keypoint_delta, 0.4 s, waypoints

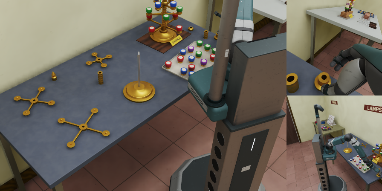R 477 1172 1940, -35 89 29, 64 0 77, 46, tips 15 16 124, 24 78 125, 6 77 125. Base. Camera 1240, 0 66 75, 100 0 0

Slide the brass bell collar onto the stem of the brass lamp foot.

R495529511503500504496500498t500500500i500500500m500500500
